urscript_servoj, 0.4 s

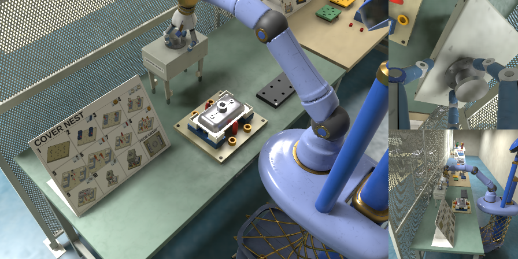R joints -4 43 -5 52 4 75 -1, 684 21 258, 18 1 -98, 98 3 18, 73, tips 0 -44 147, 38 23 147, -38 22 147. Torso joints 573. Base. Camera -176 843 1146, 45 -47 -76, -72 -70 0
servoj([-0.0719, 0.7439, -0.0847, 0.9154, 0.0646, 1.3049, -0.0243])
rq_move(125)
set_thumb([0.000, -0.044, 0.147])
set_index([0.038, 0.023, 0.147])
set_middle([-0.038, 0.022, 0.147])
set_torso([0.573])
set_base([0.000, 0.000, 0.0000])

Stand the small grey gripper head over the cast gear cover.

servoj([-0.0567, 0.9057, -0.0829, 0.6036, 0.0700, 1.4669, -0.0091])
rq_move(124)
set_index([0.039, 0.023, 0.146])
set_middle([-0.038, 0.023, 0.146])
